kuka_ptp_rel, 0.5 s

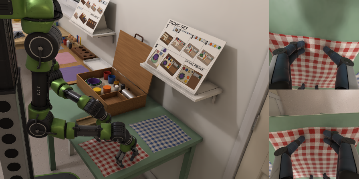R joints 10 -13 101 25 -56 140, 437 -245 17, 0 0 -100, -93 -38 0, 50, tips 0 -34 146, 12 33 146, -12 33 146. L joints -54 -5 94 -39 -80 -100, 352 -33 17, 0 -1 -100, 93 37 0, 50, tips 0 34 146, 12 -33 146, -12 -33 146. Torso joints 678. Base. Camera 122 -1214 1027, 27 83 -49, 96 -26 9

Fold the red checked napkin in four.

R: GRIP(37.6)
R: SET_thumb({thumb_x 0.0, thumb_y 7.3, thumb_z -0.1})
R: SET_index({index_x 0.0, index_y -7.3, index_z -0.8})
R: SET_middle({middle_x 0.0, middle_y -6.8, middle_z -0.1})
L: GRIP(37.7)
L: SET_thumb({thumb_x 0.0, thumb_y -7.4, thumb_z -0.7})
L: SET_index({index_x 0.0, index_y 6.3, index_z -0.7})
L: SET_middle({middle_x 0.0, middle_y 6.7, middle_z -0.2})
